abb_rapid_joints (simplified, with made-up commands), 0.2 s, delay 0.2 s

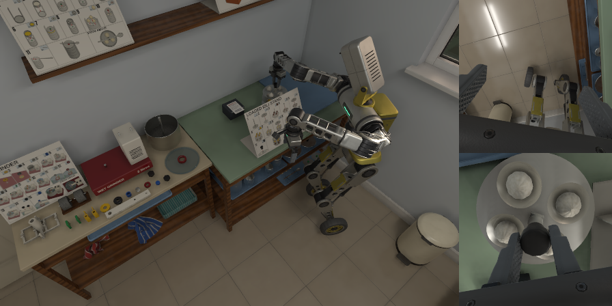R joints 114 -2 106 95 -113 -75 -118, 362 -505 993, 0 1 -100, -52 85 0, 32. L joints 132 34 -117 74 -58 99 -146, 490 231 1166, 0 0 -100, 0 -100 0, 110. Torso joints 402. Base. Camera 839 1038 2154, -6 -64 -76, -99 12 -3
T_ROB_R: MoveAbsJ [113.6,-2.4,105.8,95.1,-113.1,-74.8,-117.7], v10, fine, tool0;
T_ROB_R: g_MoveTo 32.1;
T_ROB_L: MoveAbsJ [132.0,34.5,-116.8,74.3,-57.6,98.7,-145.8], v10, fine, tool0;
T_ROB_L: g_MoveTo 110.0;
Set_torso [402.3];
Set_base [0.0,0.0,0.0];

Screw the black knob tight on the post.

T_ROB_R: MoveAbsJ [108.1,-3.6,100.8,95.0,-107.8,-79.4,-68.4], v150, fine, tool0;
T_ROB_R: g_MoveTo 0.0;
T_ROB_L: MoveAbsJ [132.0,34.4,-116.8,74.3,-57.6,98.7,-145.8], v10, fine, tool0;
Set_base [-0.3,0.0,0.0];
